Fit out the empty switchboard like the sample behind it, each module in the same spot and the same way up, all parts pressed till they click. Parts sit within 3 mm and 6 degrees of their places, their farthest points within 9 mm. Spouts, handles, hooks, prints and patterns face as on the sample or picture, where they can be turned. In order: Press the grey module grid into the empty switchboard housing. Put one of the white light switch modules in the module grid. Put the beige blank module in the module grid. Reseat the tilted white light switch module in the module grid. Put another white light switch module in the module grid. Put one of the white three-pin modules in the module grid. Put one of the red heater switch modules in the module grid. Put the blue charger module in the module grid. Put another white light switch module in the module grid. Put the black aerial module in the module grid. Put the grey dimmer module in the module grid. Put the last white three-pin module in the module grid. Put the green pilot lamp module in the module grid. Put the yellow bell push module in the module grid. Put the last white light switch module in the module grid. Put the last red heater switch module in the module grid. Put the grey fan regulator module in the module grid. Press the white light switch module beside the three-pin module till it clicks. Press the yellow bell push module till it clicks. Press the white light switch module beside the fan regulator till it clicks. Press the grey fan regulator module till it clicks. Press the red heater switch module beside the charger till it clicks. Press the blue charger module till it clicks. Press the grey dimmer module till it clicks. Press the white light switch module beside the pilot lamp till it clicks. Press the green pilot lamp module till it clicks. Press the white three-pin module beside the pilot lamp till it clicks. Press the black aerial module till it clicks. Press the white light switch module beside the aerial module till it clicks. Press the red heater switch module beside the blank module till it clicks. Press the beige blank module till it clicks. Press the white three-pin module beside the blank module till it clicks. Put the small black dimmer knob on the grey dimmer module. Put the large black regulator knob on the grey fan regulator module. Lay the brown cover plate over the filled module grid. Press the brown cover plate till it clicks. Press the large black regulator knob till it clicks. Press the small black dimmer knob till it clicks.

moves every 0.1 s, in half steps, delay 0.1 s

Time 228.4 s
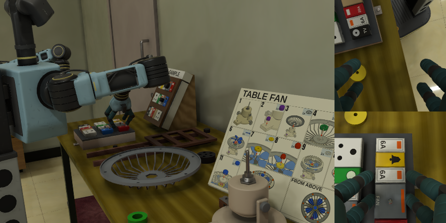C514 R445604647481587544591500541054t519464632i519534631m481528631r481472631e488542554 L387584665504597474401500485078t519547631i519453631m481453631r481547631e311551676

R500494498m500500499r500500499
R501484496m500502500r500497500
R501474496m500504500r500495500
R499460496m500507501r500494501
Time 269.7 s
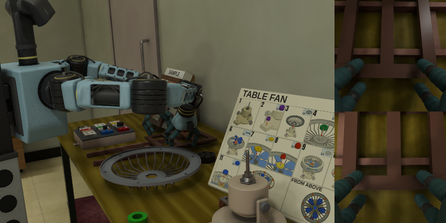C514 R507612587483591539591500541069t519457631i519543631m481543631r481457631e486550497 L488611630522583449408500460069t519542631i519457631m481457631r481543631e402547667

R492498513 L502500488
L501500492
R495494505 L499494494
R495474505 L499476494
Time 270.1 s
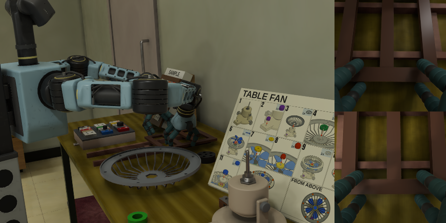C514 R507612588483591538592500540069t519457631i519543631m481543631r481457631e486550498 L489611629522583449409500460069t519542631i519457631m481457631r481543631e402547666

R491452505 L495454493
R473438503 L477438491
R449436501 L455434490e464454530
R425446500 L431444489e446450541
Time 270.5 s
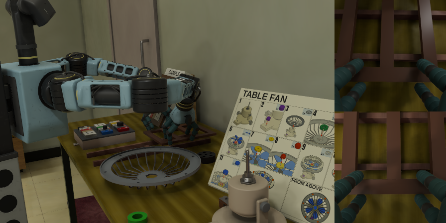C514 R504604588483591538592500540069t519457631i519543631m481543631r481457631e486548496 L486603629522583450409500459069t519542631i519457631m481457631r481543631e399542669

R409458502 L414458491r500499500
R400468505r500499500 L404468494
R398474511m500500501 L401476499
R397478517 L400478505m500499500
